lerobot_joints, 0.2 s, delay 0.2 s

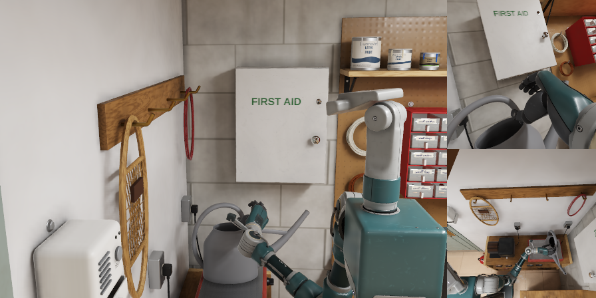R joints 5 13 39 102 -77 -55 116, 369 -662 390, 42 -87 -26, -63 -48 61, 52, tips 15 13 124, 21 80 126, 4 80 125, -12 81 122, -27 83 109. Torso joints 881. Camera 295 968 997, 9 -97 -22, -100 -9 -1
{"j1.pos": 5.1, "j2.pos": 13.2, "j3.pos": 39.1, "j4.pos": 101.8, "j5.pos": -76.6, "j6.pos": -54.5, "j7.pos": 116.3, "grip.pos": 54, "thumb_x.pos": 15.1, "thumb_y.pos": 13.3, "thumb_z.pos": 124.5, "index_x.pos": 20.7, "index_y.pos": 80.3, "index_z.pos": 125.6, "middle_x.pos": 4.1, "middle_y.pos": 80.2, "middle_z.pos": 125.3, "ring_x.pos": -12.2, "ring_y.pos": 80.6, "ring_z.pos": 121.7, "little_x.pos": -27.5, "little_y.pos": 83.1, "little_z.pos": 109.3, "t1.pos": 881.1}

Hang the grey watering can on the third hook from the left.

{"j1.pos": 7.8, "j2.pos": 15.9, "j3.pos": 39.0, "j4.pos": 96.4, "j5.pos": -77.3, "j6.pos": -53.6, "j7.pos": 118.3, "grip.pos": 44, "thumb_x.pos": 15.1, "thumb_y.pos": 18.6, "thumb_z.pos": 124.5, "index_x.pos": 20.7, "index_y.pos": 75.0, "index_z.pos": 125.6, "middle_x.pos": 4.1, "middle_y.pos": 74.9, "middle_z.pos": 125.3, "ring_x.pos": -12.2, "ring_y.pos": 75.3, "ring_z.pos": 121.7, "little_x.pos": -27.5, "little_y.pos": 78.1, "little_z.pos": 109.3, "t1.pos": 881.0}
